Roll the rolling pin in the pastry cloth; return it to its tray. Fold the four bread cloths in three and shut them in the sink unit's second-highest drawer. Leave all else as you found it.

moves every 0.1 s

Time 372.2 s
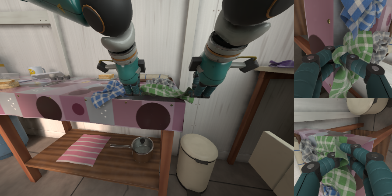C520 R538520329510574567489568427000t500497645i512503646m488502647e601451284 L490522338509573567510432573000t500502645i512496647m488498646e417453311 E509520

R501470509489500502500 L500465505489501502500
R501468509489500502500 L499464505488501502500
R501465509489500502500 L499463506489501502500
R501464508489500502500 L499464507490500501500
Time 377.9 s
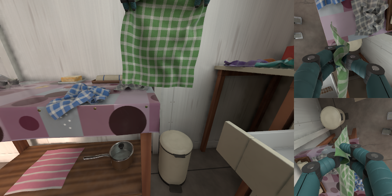C520 R536458337503598517486518403000t500497645i512502646m488501647e589422280 L486459344503599517515483597000t500502645i512497646m488498646e421423302 E509520

B513515433
B514515429
B515515426
B516516423
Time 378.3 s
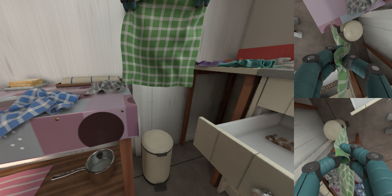C520 R536458337502598517486518403000t500498645i512502646m488501647e590423278 L486459344503599517515483597000t500502645i512497646m488498646e423423305 E509520

B516517421
B516518419
B517518417
B517517417
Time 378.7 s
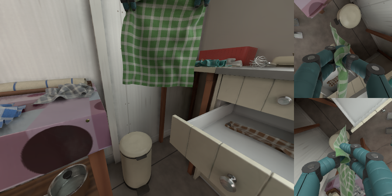C520 R536458337502598517486518403000t500498645i512502646m488501647e589423280 L486459344503599517515483597000t500502645i512498646m488498646e421423302 E509520

B517517417
B517517417
B517517417
B516517419
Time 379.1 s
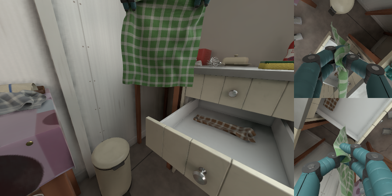C520 R536458337502598517486517403000t500498645i512502646m488500647e589422280 L486459344503599517515483597000t500502645i512498646m488498646e421423302 E509520

B516517421
B515516424
B515516427
B514515431
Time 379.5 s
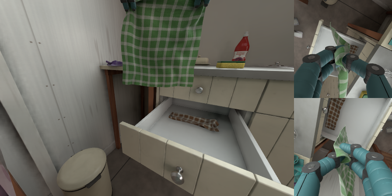C520 R536458337502598517486517403000t500498645i512502646m488500647e589423279 L486459344503599517515483597000t500502645i512498646m488498646e421423302 E509520

B513514435
B512513439
B511512443
B510511449
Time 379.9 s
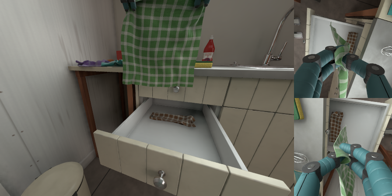C520 R536458337502598517486517403000t500498645i512502646m488500647e589422279 L486459344503599517515483597000t500502645i512498646m488498646e421423302 E509520

B509510455
B508509461
B506507467
B505506473
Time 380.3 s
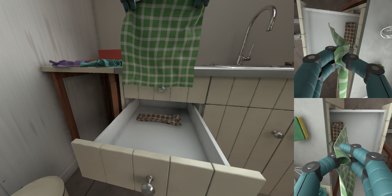C520 R536458337502598517486517403000t500498645i512502646m488500647e589422279 L486459344503599517515483597000t500502645i512498646m488498646e421423302 E509520

B504504480
B502503487
Lt500470478 B501501493
hold
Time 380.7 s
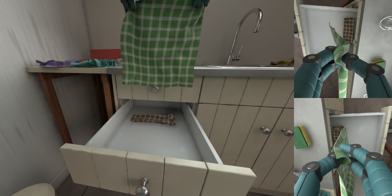C520 R536458337502598517486517403000t500498645i512502646m488500647e589422279 L486459344503599517515483597000t500502645i512498646m488498646e421423302 E509520

hold
hold
hold
hold
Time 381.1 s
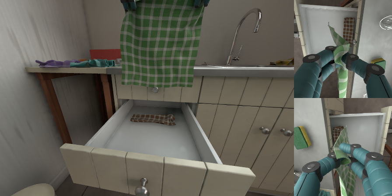C520 R536458337502598517486517403000t500498645i512502646m488500647e589422279 L486459344503599517515483597000t500502645i512498646m488498646e421423302 E509520

hold
E500503
E499521
E497551
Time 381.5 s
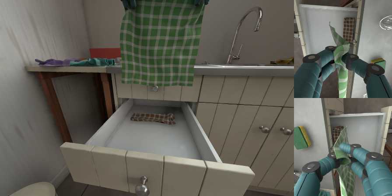C521 R536458337502598517486517403000t500498645i512502646m488500647e589422280 L486458344503599517514483597000t500502645i512498646m488498646e421423302 E509521

E495581
E494595
E495588
E496561
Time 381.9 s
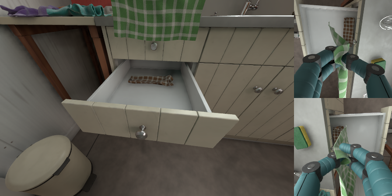C542 R534450340502598517488517402000t500498645i512502646m488500647e588414284 L483451346502599517512483598000t500502645i512498646m488498646e419415302 E507542

hold
hold
hold
hold
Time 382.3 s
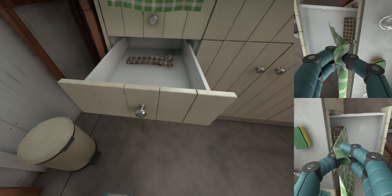C549 R533448341502598517489517402000t500498645i512502646m488500647e587412286 L482448347502599517511483598000t500502645i512498646m488498646e419413303 E507549

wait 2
R500502501 L500502501
R499505502 L499505502
R498509504501500500500 L498510504501500500500
R498512506502500500500 L497514506502500500500
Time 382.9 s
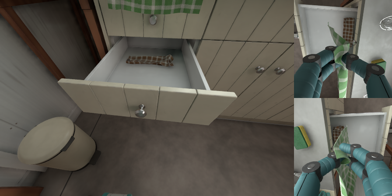C549 R532449342502598517489518402000t500498645i512502646m488500647e587413287 L482450348502599517511483598000t500502645i512498646m488498646e418414303 E507549

R498515508502500500500 L497517508502501500500
R497518509502500499500 L496520509503501499500
R497521511503500499500 L495524511503500499500
R496524511504500500500 L494527512503500500500
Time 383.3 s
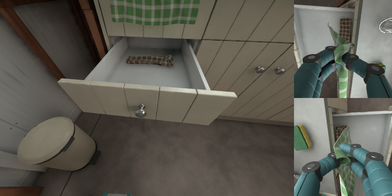C549 R531456346503598521489521403000t500498645i512502646m488500647e587417289 L480458352503598521512479597000t500502645i512498646m488498646e415418304 E507549

R496525511504500500500e500509505 L495528512503500500500
R497525511503500500500e499509505 L496528512504500499500
R497526511503500499500e499510505 L496528511504500499500
R497527510503500499500e500511505 L495528510503500500500
